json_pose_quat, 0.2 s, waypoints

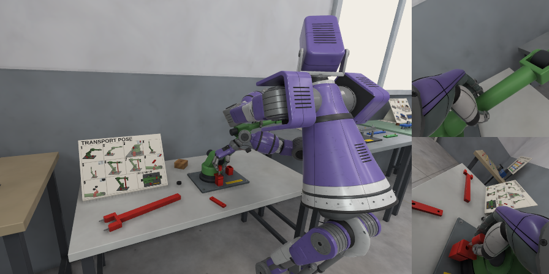R 458 162 118, 21 4 -98, 19 98 8, 13, tips 16 31 124, 24 61 126, 6 58 125, -10 43 55. L 555 -152 320, 0 -17 -99, -100 1 -1, 30, tips 15 -24 124, 24 -68 126, 6 -68 125, -10 -43 55. Base. Camera -475 710 614, 86 -42 -29, -43 -90 4
{"right": {"position": [0.458, 0.162, 0.118], "rotation": [0.104, 0.100, 0.989, 0.029], "gripper": 0.013, "thumb": [0.016, 0.031, 0.124], "index": [0.024, 0.061, 0.126], "middle": [0.006, 0.058, 0.125], "ring": [-0.010, 0.043, 0.055]}, "left": {"position": [0.555, -0.152, 0.320], "rotation": [0.059, 0.699, -0.709, 0.063], "gripper": 0.030, "thumb": [0.015, -0.024, 0.124], "index": [0.024, -0.068, 0.126], "middle": [0.006, -0.068, 0.125], "ring": [-0.010, -0.043, 0.055]}, "base": [0.000, 0.000, 0.000]}

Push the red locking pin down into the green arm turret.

{"right": {"position": [0.463, 0.158, 0.112], "rotation": [0.097, 0.106, 0.989, 0.027], "gripper": 0.000, "thumb": [0.019, 0.046, 0.119], "index": [0.021, 0.049, 0.122], "middle": [0.006, 0.054, 0.123], "ring": [-0.010, 0.043, 0.056]}, "left": {"position": [0.554, -0.153, 0.320], "rotation": [0.061, 0.698, -0.711, 0.061], "gripper": 0.015, "thumb": [0.018, -0.041, 0.120], "index": [0.023, -0.059, 0.123], "middle": [0.006, -0.059, 0.122], "ring": [-0.010, -0.042, 0.056]}}
